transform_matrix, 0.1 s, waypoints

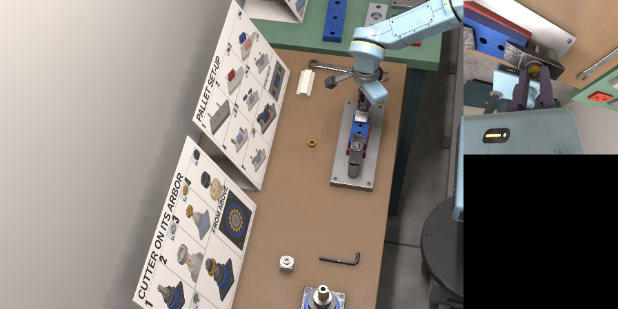R 465 69 113, 0 0 -100, 61 -79 0, 18. Base. Camera 419 1350 1617, 19 -56 -81, -97 -22 -7
matrix: 0.793 0.610 0.004 0.465 0.610 -0.793 -0.002 0.069 0.002 0.004 -1.000 0.113; gripper: 0.018
base: 0.000 0.000 0.000

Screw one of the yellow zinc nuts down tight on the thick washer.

matrix: 0.993 0.116 0.008 0.460 0.116 -0.993 0.002 0.066 0.008 -0.001 -1.000 0.114; gripper: 0.000
base: 0.000 0.001 0.000
